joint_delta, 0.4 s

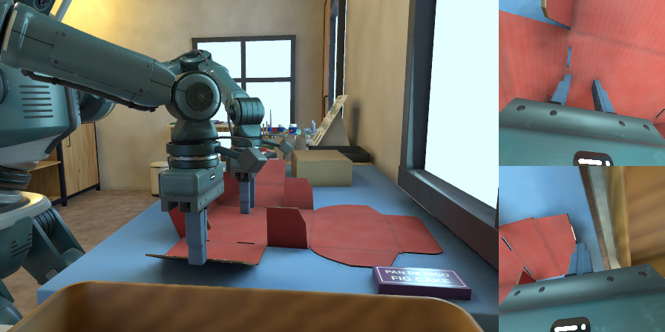R joints 108 42 -123 84 -75 71 37, 525 -275 45, 1 -2 -100, -2 -100 2, 0. L joints 102 15 -121 76 -71 67 -127, 524 77 15, 0 0 -100, -3 -100 0, 39. Torso joints 346. Base. Camera 690 -739 250, -19 97 -17, 98 19 -1

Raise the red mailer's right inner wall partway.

R475516500486495482472500 L485492494489496493497501 T499 B500500500
